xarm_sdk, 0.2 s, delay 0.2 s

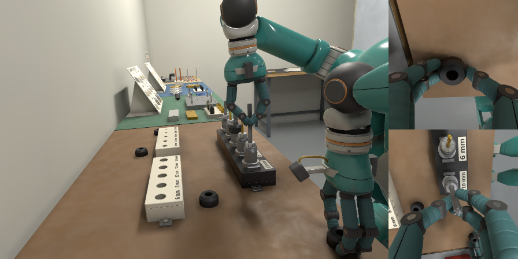R 431 22 1022, -10 -7 -99, -99 3 10, 0, tips 0 -7 145, 12 11 147, -12 1 143. L 351 262 879, -1 1 -100, -11 -99 -1, 36, tips 0 27 146, 12 -26 147, -12 -26 147. Base. Camera 596 615 1175, -6 -96 -27, -99 8 -7
right.set_servo_cartesian([430.6, 21.7, 1021.6, 174.5, -4.4, -91.5])
right.set_gripper_position(0)
right.move_thumb(0.0, -7.3, 145.2)
right.move_index(11.5, 10.7, 147.5)
right.move_middle(-11.5, 0.9, 143.3)
left.set_servo_cartesian([351.1, 262.2, 878.7, -179.4, 0.4, -6.6])
left.set_gripper_position(239)
left.move_thumb(0.0, 26.7, 145.9)
left.move_index(11.5, -26.3, 146.9)
left.move_middle(-11.5, -25.5, 147.2)
base.move(0.0, 0.0, 0.0)

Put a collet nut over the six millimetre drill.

right.set_servo_cartesian([430.1, 20.9, 1013.3, 174.4, -4.4, -91.5])
right.move_thumb(0.0, 4.6, 139.1)
right.move_index(11.5, -7.2, 138.5)
right.move_middle(-11.5, -1.6, 142.1)
left.set_servo_cartesian([351.1, 262.2, 877.8, -179.4, 0.4, -6.6])
left.set_gripper_position(123)
left.move_thumb(0.0, 12.3, 141.0)
left.move_index(11.5, -16.1, 144.0)
left.move_middle(-11.5, -13.9, 144.0)
